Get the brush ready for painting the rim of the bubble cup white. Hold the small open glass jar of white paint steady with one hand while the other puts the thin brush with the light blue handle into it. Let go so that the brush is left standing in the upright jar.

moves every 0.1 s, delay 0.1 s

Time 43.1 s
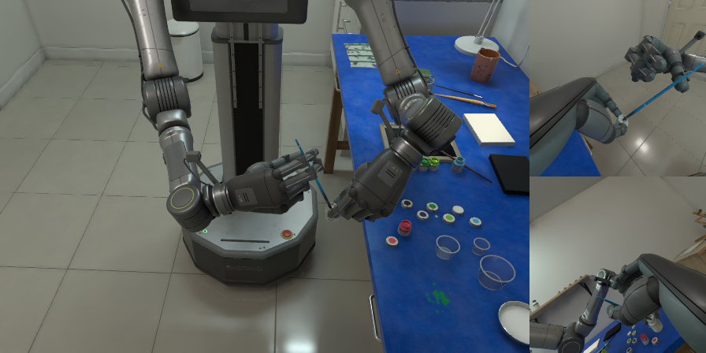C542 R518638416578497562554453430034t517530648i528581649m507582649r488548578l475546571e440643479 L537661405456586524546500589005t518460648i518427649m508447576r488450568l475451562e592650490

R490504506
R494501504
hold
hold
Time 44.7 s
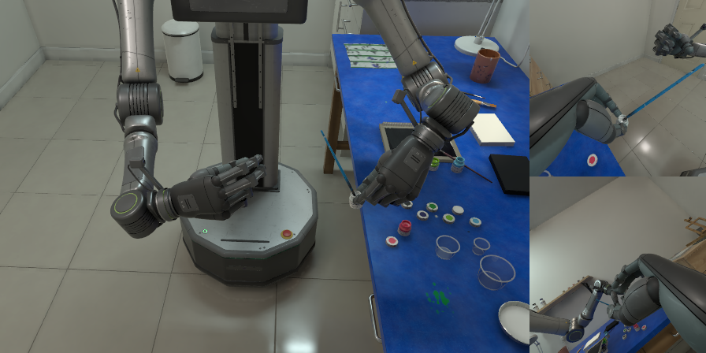C542 R491640414578497562554453430034t517530648i528581649m507582649r488548578l475546571e424646479 L553664418453586520539500592005t518460648i518427649m508447576r488450568l475451562e608649506

L550506543501493501500t501492498i501508498r499500500l500499500
L552506544500493502500t501491497i501509497m500500499r500499499l500499499
L552506544500493502500t501490497i502510497r500499498
L552506544500493501500t501489497i502512497l500500499
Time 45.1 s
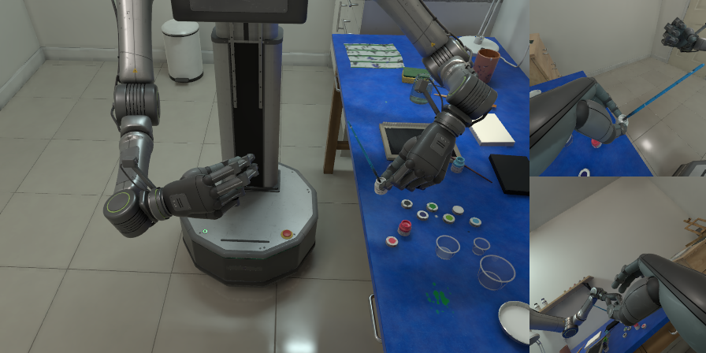C542 R488640414578497562554453430034t517530648i528581649m507582649r488548578l475546571e422647480 L571666432450585516532501595004t518459648i518427649m508447576r488449568l474451562e626642525

L552506544501493501500t501487496i502512496l500500499
L552506544501493501500m500500499
L552506544501493501500t501489497i501511497
L551507543501493501500t501493498i501506498
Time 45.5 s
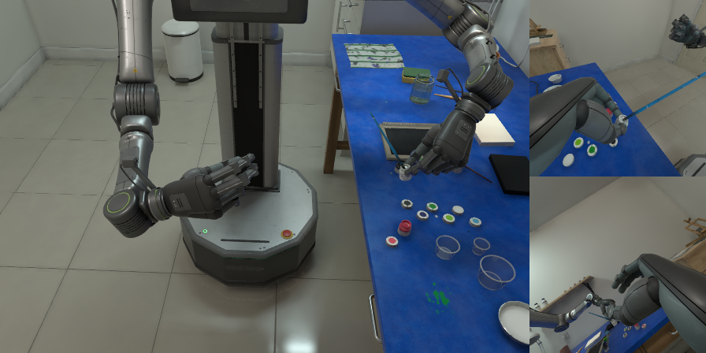C542 R488640414578497562554452430034t517530648i528581649m507582649r488548578l475546571e422647480 L591669448448585512523500597004t518459648i518428649m508447575r488449567l474450561e645621550

L550506542500493501500m500500501
L547506540500493501500t501494499i501505499l501500501
L545506538500493501500t501493498i501506498r500500501
L541505535501494501500t501492498i501508498
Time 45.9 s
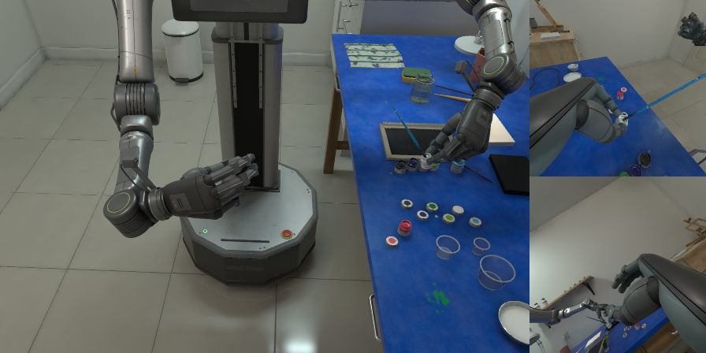C542 R488640414578497562554452430034t517530648i528581649m507582649r488548578l475546571e422647480 L606671460446584508516501599005t518459648i519427649m508447575r488449567l474451561e651606560

L539505533501495501500t501494498i501507498
L535505530500495501500m500500501
L532507527500496501500
L527511524500496500500
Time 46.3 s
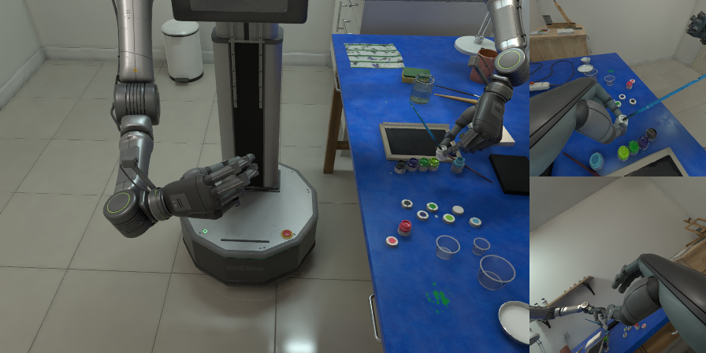C542 R488640414578497562554453430034t517530648i528581649m507582649r488548578l475546571e422647480 L619673470445583505509501600005t518459648i519427649m508447576r488449568l474451562e654592568

L522514520500497500500m500500501r500501501l501501501
L516517515
L511518511501498500500
L506517507
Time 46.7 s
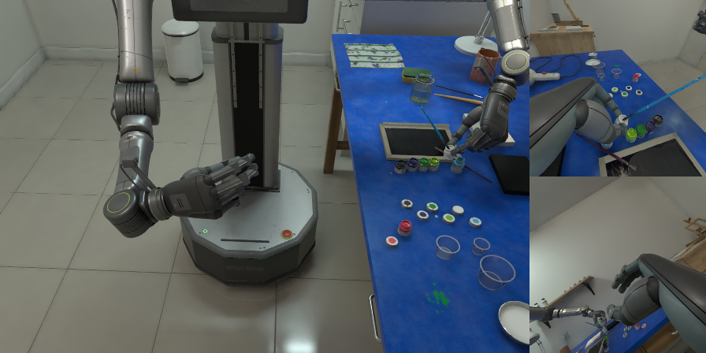C542 R488640414578497562554452430034t517530648i528581649m507582649r488548578l475546571e422647480 L627679476444583503506500600004t518459648i519427649m508447577r488450569l475452563e653593573

L503515504
L500509502500500500500
hold
L499500501
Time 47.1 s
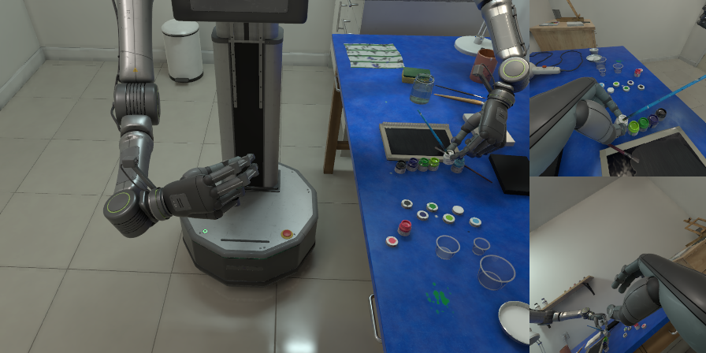C542 R488640414578497562554453430034t517530648i528581649m507582649r488548578l475546571e422647480 L628684477444583503505500600004t518459648i519427649m508447577r488450569l475452563e651598574

hold
hold
hold
hold
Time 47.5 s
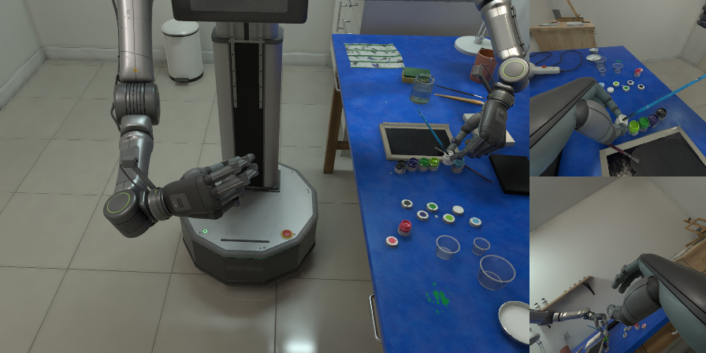C542 R488640414578497562554452430034t517530648i528581649m507582649r488548578l475546571e422647480 L628684477444583503505500600004t518459648i519427649m508447577r488450569l475452563e651598574

hold
hold
hold
hold
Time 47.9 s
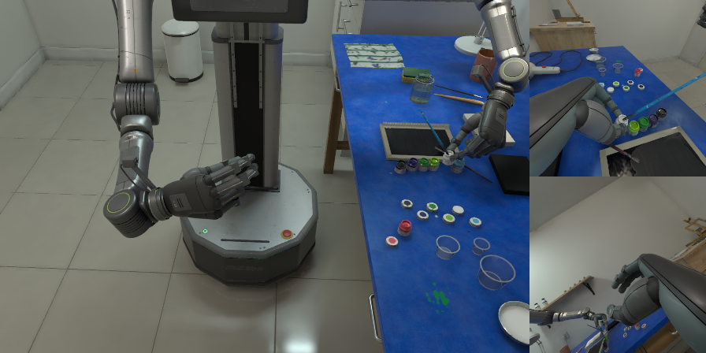C542 R488640414578497562554453430034t517530648i528581649m507582649r488548578l475546571e422647480 L628684477444583503505500600004t518459648i519427649m508447577r488450569l475452563e651598574

hold
hold
hold
L498499498500498501500
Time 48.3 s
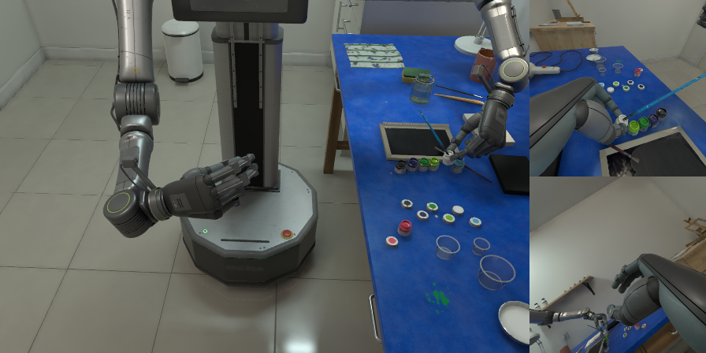C542 R488640414578497562554452430034t517530648i528581649m507582649r488548578l475546571e422647480 L628684477444583503505500600004t518459648i519427649m508447577r488450569l475452563e651598574

L497499494500497502500
L496499489499495503500
L496499487499493504500
L496501486500493504500
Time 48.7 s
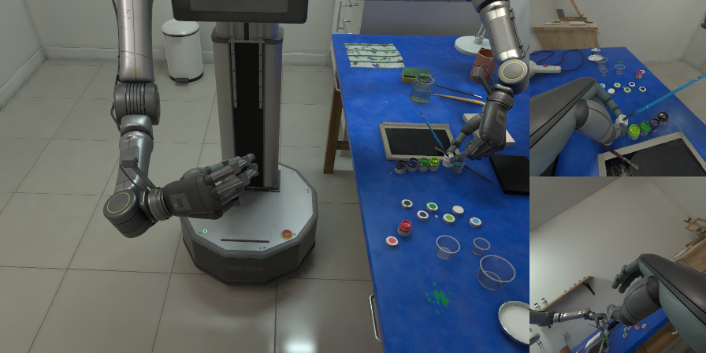C542 R488640414578497562554453430034t517530648i528581649m507582649r488548578l475546571e422647480 L627684475442581501501500600004t518459648i519427649m508447577r488450569l475452563e651600573

L496503487500493503500
L496508490500495502500
L497512494
L498513497
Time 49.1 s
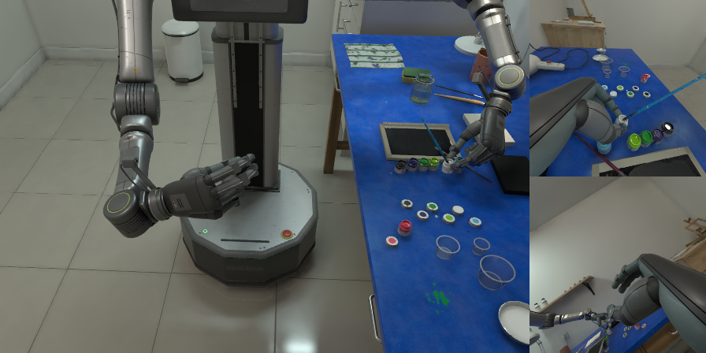C542 R488640414578497562554452430034t517530648i528581649m507582649r488548578l475546571e422647480 L626686470439579496494500600004t518459648i519427649m508447577r488450569l475452563e649605573

L499513500500499500500
L499510501
L500508501
L502505501
